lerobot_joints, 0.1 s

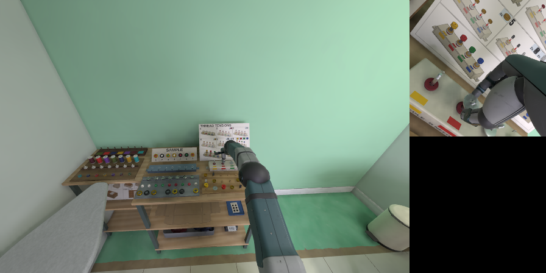R joints -7 62 53 28 0, 821 106 78, 0 0 -100, 99 12 0, 14, tips 16 25 125, 15 63 126, 7 45 64. Torso joints 610. Camera 29 180 764, 85 7 -52, 8 -100 0
{"j1.pos": -6.8, "j2.pos": 61.9, "j3.pos": 52.8, "j4.pos": 28.3, "j5.pos": 0.2, "grip.pos": 15, "thumb_x.pos": 15.5, "thumb_y.pos": 24.7, "thumb_z.pos": 124.7, "index_x.pos": 15.3, "index_y.pos": 63.3, "index_z.pos": 125.8, "middle_x.pos": 6.9, "middle_y.pos": 44.7, "middle_z.pos": 63.7, "t1.pos": 609.7}

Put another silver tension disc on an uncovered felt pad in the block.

{"j1.pos": -6.8, "j2.pos": 63.2, "j3.pos": 53.0, "j4.pos": 26.7, "j5.pos": 0.2, "grip.pos": 0, "thumb_x.pos": 16.3, "thumb_y.pos": 34.4, "thumb_z.pos": 122.7, "index_x.pos": 17.3, "index_y.pos": 52.7, "index_z.pos": 122.9, "middle_x.pos": 6.9, "middle_y.pos": 44.7, "middle_z.pos": 63.6, "t1.pos": 609.7}
